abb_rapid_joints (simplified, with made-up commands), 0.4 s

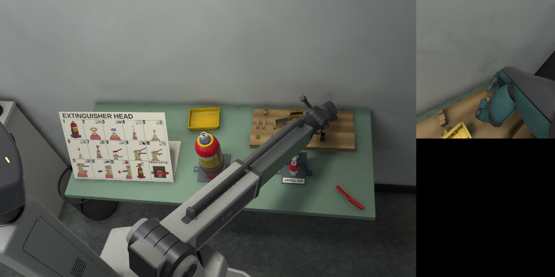R joints 23 69 287 21 -29 17, 857 -268 40, 29 40 -87, 72 -69 -7, 7, tips 17 29 104, 18 66 105, 6 36 87, -9 31 79, -18 32 71. Torso joints 708. Base. Camera -228 -378 1557, 48 28 -83, 29 -95 -15
MoveAbsJ [23.1,69.1,286.7,21.1,-29.3,16.9], v10, fine, tool0;
g_MoveTo 6.7;
Set_thumb [17.3,29.3,103.9];
Set_index [17.7,65.9,105.3];
Set_middle [6.2,36.1,86.7];
Set_ring [-8.5,31.2,78.6];
Set_little [-18.4,32.2,70.7];
Set_torso [707.7];
Set_base [0.0,0.0,0.0];

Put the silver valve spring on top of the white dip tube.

MoveAbsJ [23.1,69.0,286.3,21.3,-29.3,17.1], v10, fine, tool0;
g_MoveTo 7.0;
Set_thumb [17.3,29.2,103.9];
Set_index [17.0,66.5,105.3];
Set_middle [6.1,36.4,87.4];
Set_ring [-8.6,31.4,77.4];
Set_little [-18.1,32.4,71.2];
Set_base [0.1,0.0,0.0];
